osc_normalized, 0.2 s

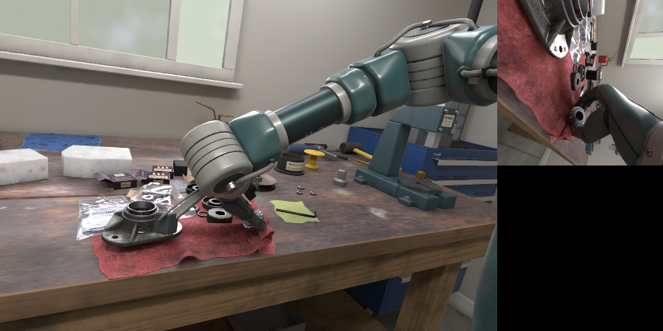R 550 -103 902, 2 -73 -68, 100 1 1, 32, tips 15 23 124, 24 71 125, 7 71 125, -10 42 56, -22 42 51. Camera 88 181 1147, 84 -47 -26, -45 -88 15

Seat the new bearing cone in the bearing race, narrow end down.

[-0.006, -0.016, -0.028, 0.406, -0.002, 0.000, 0.63, 0.000, 0.000, 0.000, 0.000, 0.000, 0.000, 0.000, 0.000, 0.000, 0.000, 0.000, 0.000, 0.000, 0.000, 0.000]
